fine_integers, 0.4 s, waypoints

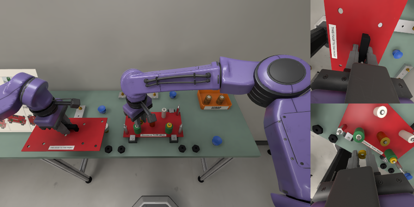R 429 61 139, -1 -1 -100, 71 -70 -1, 20. L 392 340 151, 0 0 -100, 100 1 0, 20. Base. Head 0 52. Camera 127 1 637, 62 0 -78, 0 -100 0
42877,6078,13917,-28986,-12099,224,2023,39176,34000,15132,-22138,-22262,-24,2021,0,0,0,-4,9008

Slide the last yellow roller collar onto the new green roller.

44108,8203,11031,-28978,-12119,-87,52,39116,33922,15362,-22135,-22254,-19,43,-1,0,0,-28,8998
